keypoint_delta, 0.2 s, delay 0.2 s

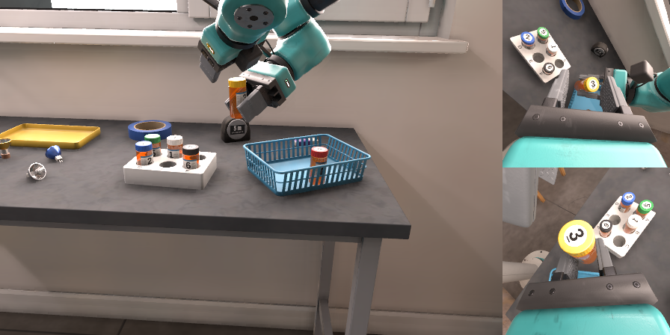R -17 187 740, -67 57 -48, -59 -1 81, 31. L -45 96 703, -26 57 78, 75 -39 54, 54. Camera 335, 1 38 92, 100 -2 0

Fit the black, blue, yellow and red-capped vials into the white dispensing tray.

R500500500494500508506500492 L522501529485532476492491497
